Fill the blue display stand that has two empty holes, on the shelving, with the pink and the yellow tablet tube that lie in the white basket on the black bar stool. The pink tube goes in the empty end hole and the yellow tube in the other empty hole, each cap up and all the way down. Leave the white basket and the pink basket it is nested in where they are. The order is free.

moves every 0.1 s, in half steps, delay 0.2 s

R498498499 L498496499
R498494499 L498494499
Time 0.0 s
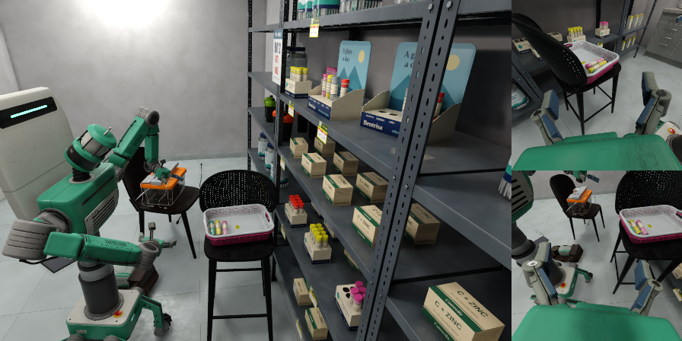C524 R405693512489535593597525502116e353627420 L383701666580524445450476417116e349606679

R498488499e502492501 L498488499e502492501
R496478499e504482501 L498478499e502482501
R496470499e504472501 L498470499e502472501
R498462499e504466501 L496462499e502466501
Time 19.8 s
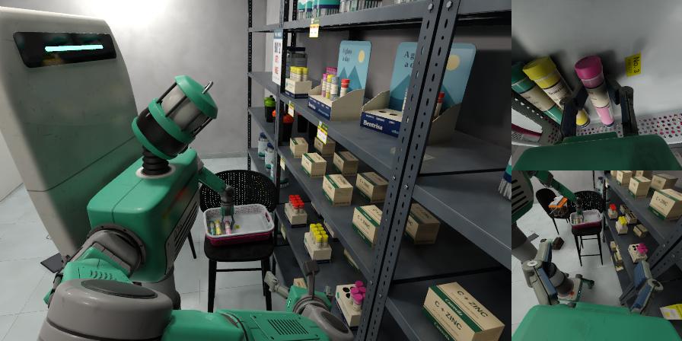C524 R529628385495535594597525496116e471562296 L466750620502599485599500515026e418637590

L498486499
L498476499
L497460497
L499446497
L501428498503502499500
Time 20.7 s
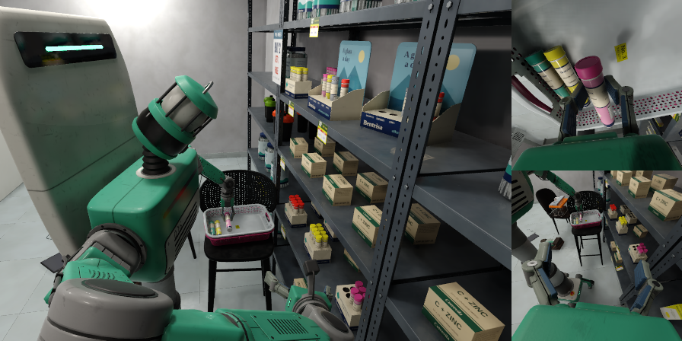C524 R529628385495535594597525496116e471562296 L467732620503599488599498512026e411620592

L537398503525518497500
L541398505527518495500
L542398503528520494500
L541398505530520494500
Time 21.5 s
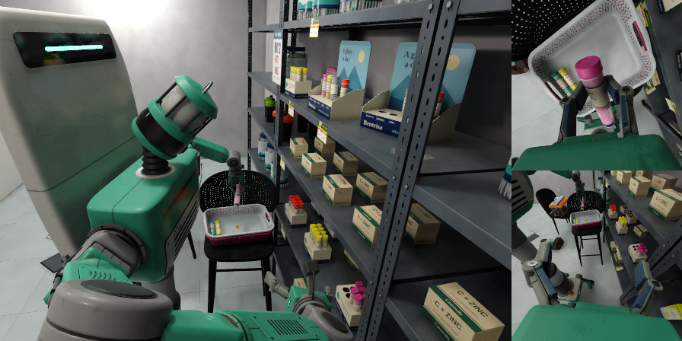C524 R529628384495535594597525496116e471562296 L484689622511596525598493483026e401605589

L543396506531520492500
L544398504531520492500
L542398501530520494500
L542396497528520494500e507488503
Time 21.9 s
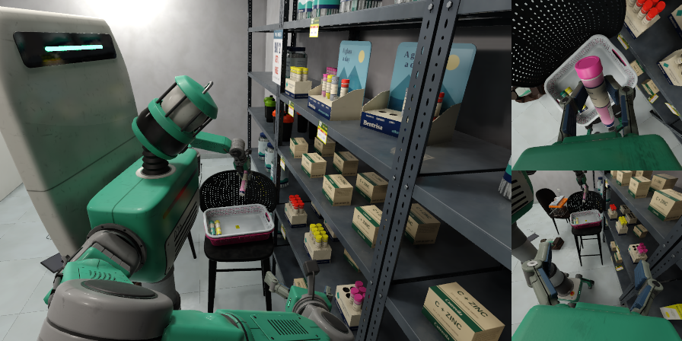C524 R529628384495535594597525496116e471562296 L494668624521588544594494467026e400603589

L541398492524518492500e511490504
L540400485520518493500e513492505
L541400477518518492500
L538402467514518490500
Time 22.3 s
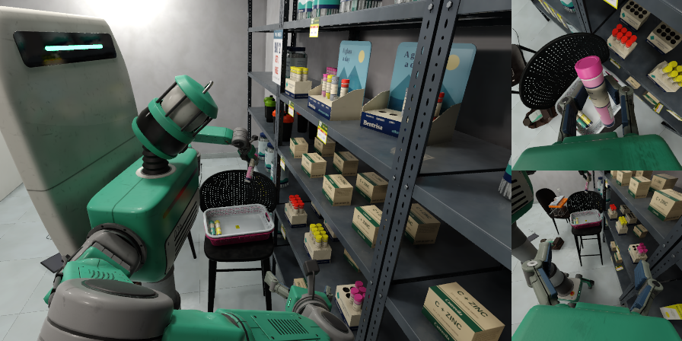C524 R529628385495535594597525496116e471562296 L503646623532577556588498453026e402601589

L538402461512518490500
L538404457510520491500
L539404455508518490500e532498512
L539404455508518490500e536496513
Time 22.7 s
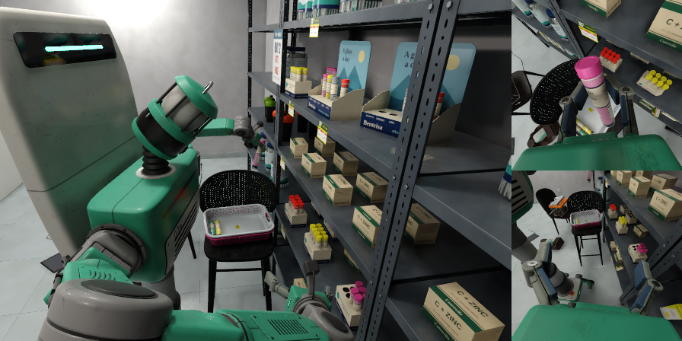C524 R529628384495535594597525496116e471562296 L512625616544568558581498441026e406602591

L537404454510518491500e542494514
L537404454508518490500
L538404457508518490500
L538404457508518490500
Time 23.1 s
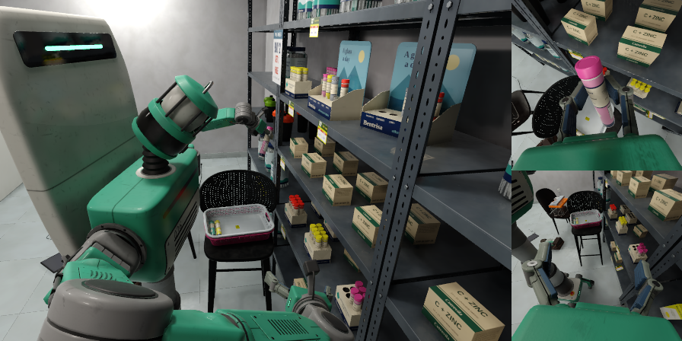C524 R529628385495535594597525496116e471562296 L521605607556561556572497430026e414601594

L537404454511518489500
L537404454511518489500e585510513
L537404454508518490500e599512510
L539402455508518490500e605502506
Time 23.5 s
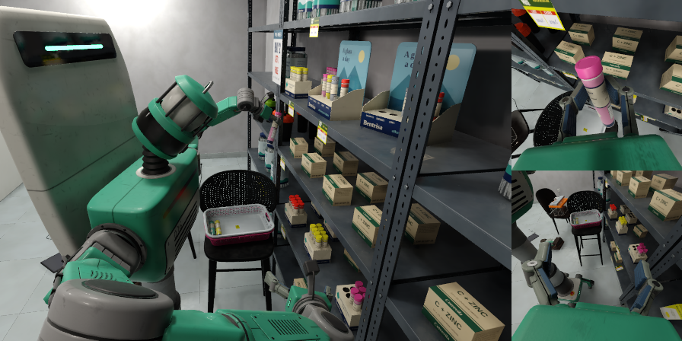C524 R529628385495535594597525496116e471562296 L530585598568554551561497421026e430602597

L537404452510518491500
L537408448511516489500
L537418441508512490500
L536428432508510490500e578464480
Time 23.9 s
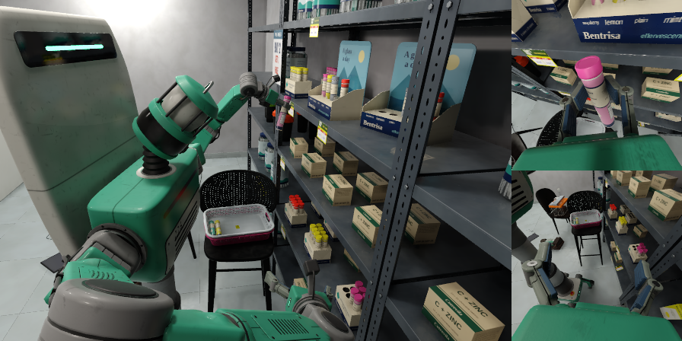C524 R529628385495535594597525496116e471562296 L539565588577546544550499413026e451600597

L537438424508506490500
L536448415508502490500
L539460408505500491500
L541466404505498491500
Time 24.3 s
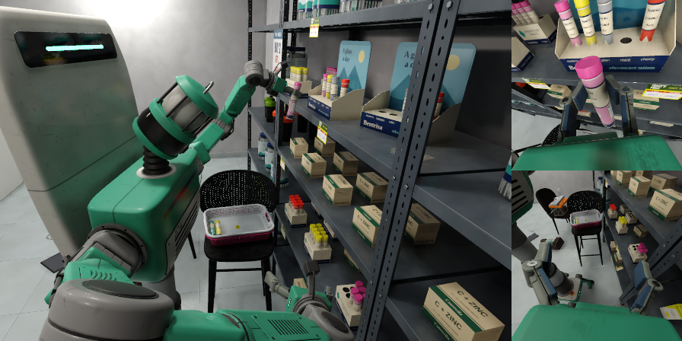C524 R529628385495535594597525496116e471562296 L548551574583538541544501410026e468592592

L539468402505498493500
L538468401505498493500e568450451
L538468401507498492500e564448445
L537466403507496492500e561450440
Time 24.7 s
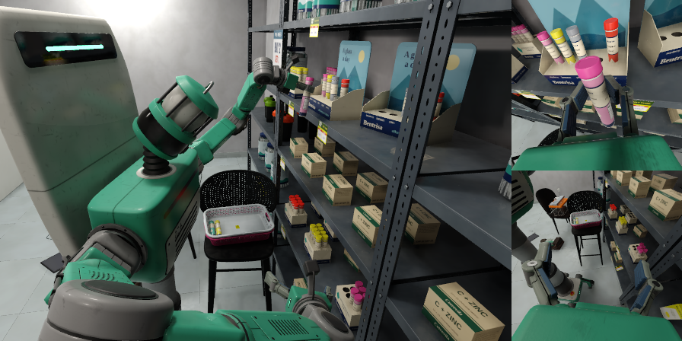C524 R529628384495535594597525496116e471562296 L557545553584532543545502411026e484582583

L538468401505496491500e552444436
L538468401505498491500e537434437
L537468403505498491500e527430433
L535468406505498491500e530438428
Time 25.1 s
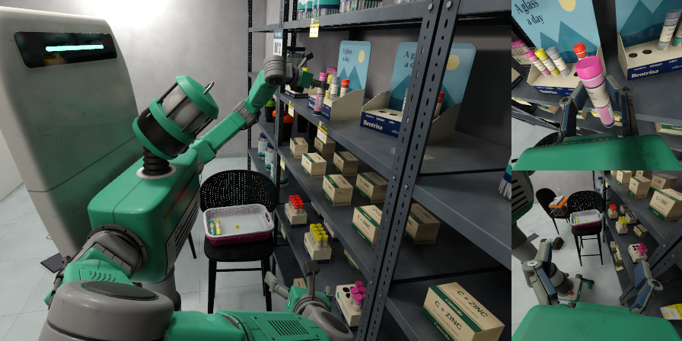C524 R529628384495535594597525496116e471562296 L567538532584526547548503413026e495569570

L534470410505498493500e535454425
L529474423505500493500
L523480438504500495500
L514486458503500497500
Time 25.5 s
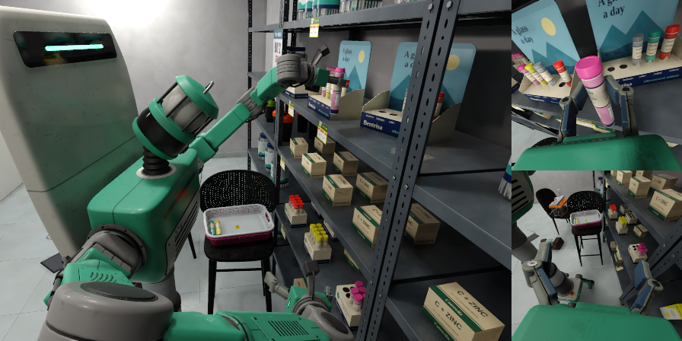C524 R529628384495535594597525496116e471562296 L575532513584520550550504414026e501558555

L507490475501500496500
L501492492
hold
hold
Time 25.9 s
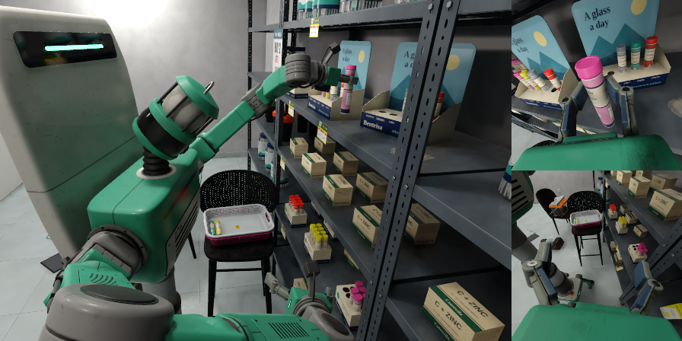C524 R529628384495535594597525496116e471562296 L579530504585516551551504414026e504556548

hold
hold
hold
L496498505
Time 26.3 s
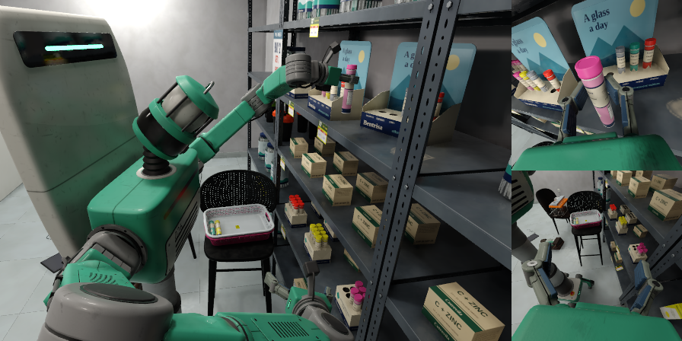C524 R529628384495535594597525496116e471562296 L579530504585516551551504414026e504556549

hold
L496498505
hold
hold
hold
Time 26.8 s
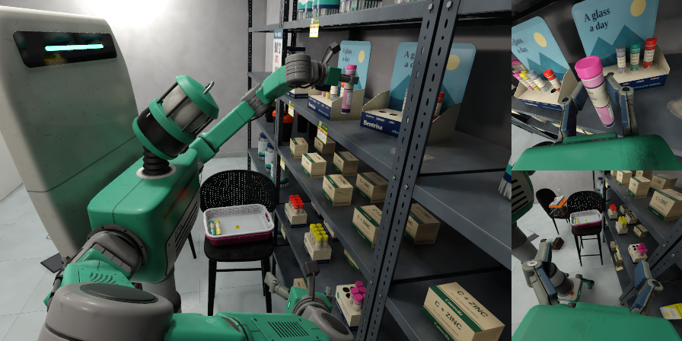C524 R529628384495535594597525496116e471562296 L579530505585516551551504414026e504556549

L505498508
L515498516501500498500
L530498528504500495500
L543496538505502493500
L555496547503502493500
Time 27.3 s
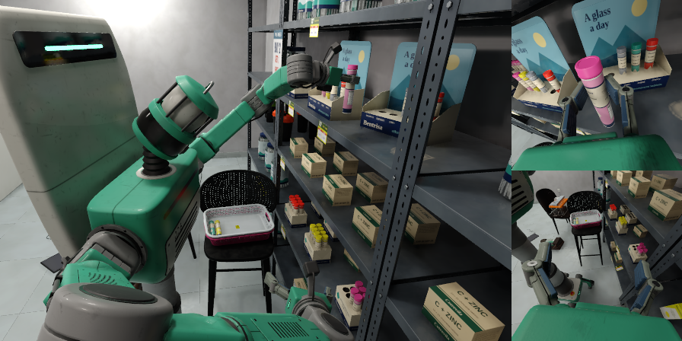C524 R529628384495535594597525496116e471562296 L582530507585515551551504414026e504557550

L562496551504502491500
L563498554506502489500
L562498551506502489500
L558500545506502489500
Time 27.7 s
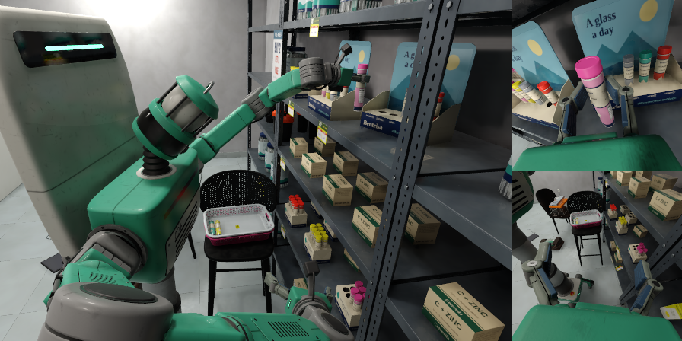C524 R529628384495535594597525496116e471562296 L595530517586509551550504414026e505561553

L553502540505502491500
L547504533504502491500
L544506530504500491500
L538504525505500491500
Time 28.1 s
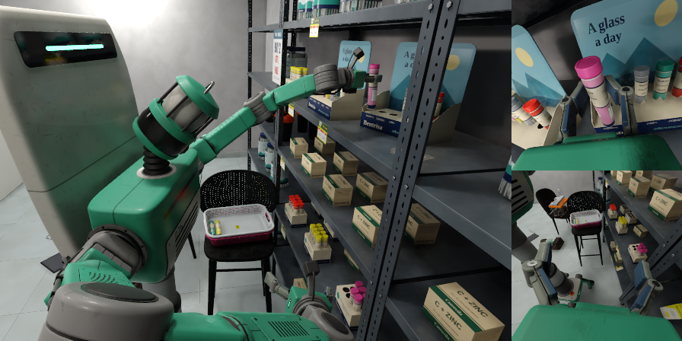C524 R529628384495535594597525496116e471562296 L608531526587502550550504413026e506565554

L532502518505500493500
L520502514
L510500508
L503498503501502498500
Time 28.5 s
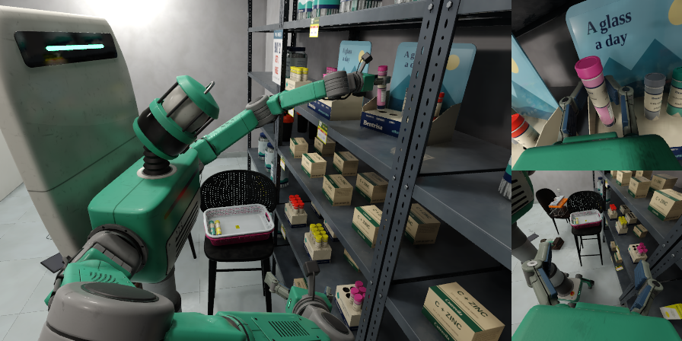C524 R529628384495535594597525496116e471562296 L617533531586496550550504414026e508567553

hold
hold
hold
hold
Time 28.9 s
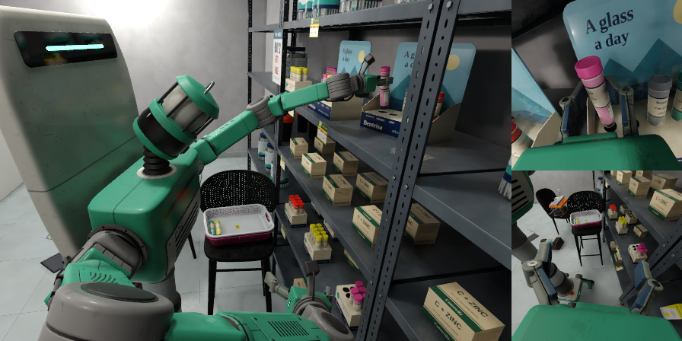C524 R529628384495535594597525496116e471562296 L618533532587495549550504413026e508568554

hold
L494494498
hold
hold
L496496499
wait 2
L496498500
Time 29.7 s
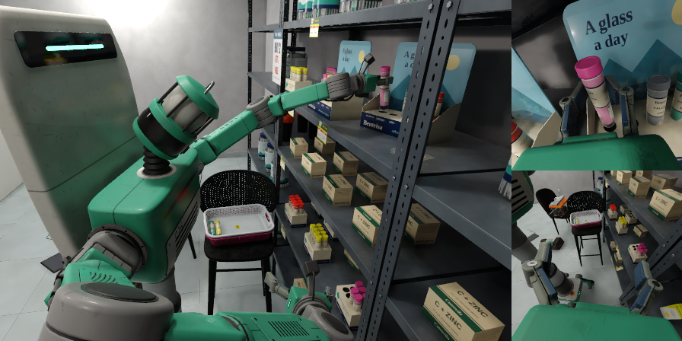C524 R529628384495535594597525496116e471562296 L618533532587495549550504413026e508568553

L496502500
L497506501501498498500
L497506501
L498506499
L494504498
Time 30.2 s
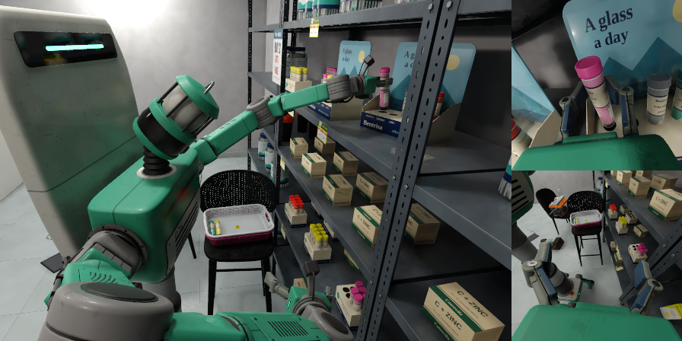C524 R529628384495535594597525496116e471562296 L618534532586494550550504414026e509568554

L491502496
L489500496
L491498496499500502500
L496496500498500506500
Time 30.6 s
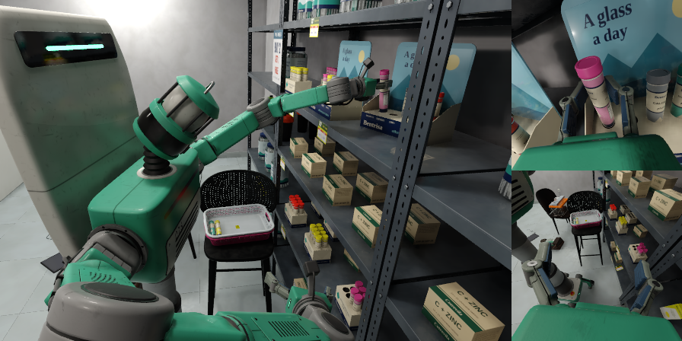C524 R529628384495535594597525496116e471562296 L617536531586494550550504414026e508569554

L501496503495500507500
L503496503495500509500
L503496503494500511500
L503496503494500511500
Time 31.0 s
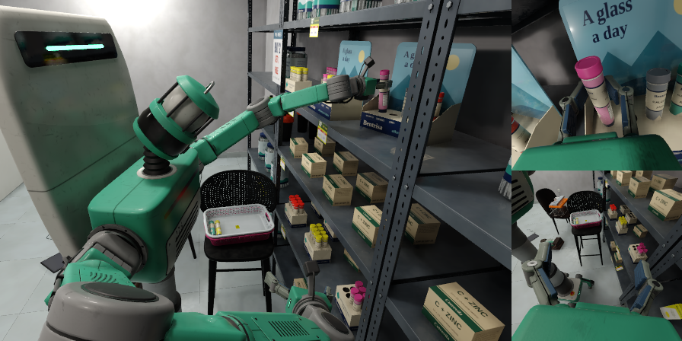C524 R529628384495535594597525496116e471562296 L618536532586500550550504414026e509568553

L505496504494500511500
L505496504495500509500
L505496504495500509500
L504498506495500509500
